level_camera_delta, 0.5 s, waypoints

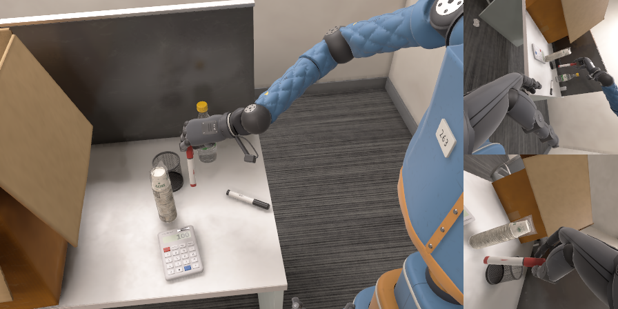R -149 797 859, -43 77 47, -90 -33 -28, 7, tips 17 29 123, 25 60 125, 6 45 63, -14 43 56. L 152 894 446, 28 -11 95, 85 -43 -30, 96, tips 17 13 122, 29 -106 124, 6 -107 125, -18 -107 121. Camera 1004, -3 70 72, 100 5 0

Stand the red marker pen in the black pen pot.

R446471555533498521493t502508498i499492497m500500501r500500500 L500500500500500500500
